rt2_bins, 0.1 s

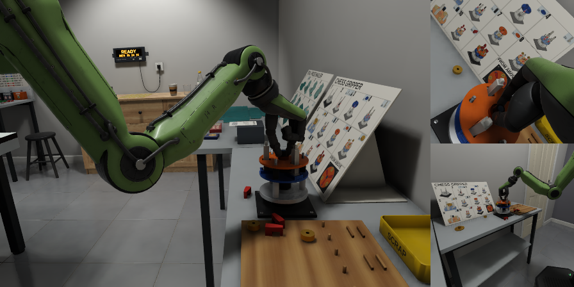R 566 -225 138, 0 0 -100, 97 -24 0, 2, tips 16 34 124, 16 59 125, 7 44 70, -10 41 62. Base. Camera 55 -676 352, 56 78 -27, 81 -59 -5

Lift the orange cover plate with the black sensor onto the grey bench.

0 128 128 128 128 128 128 255 128 128 128 128 128 128 128 128 127 128 128 127 128 128 128
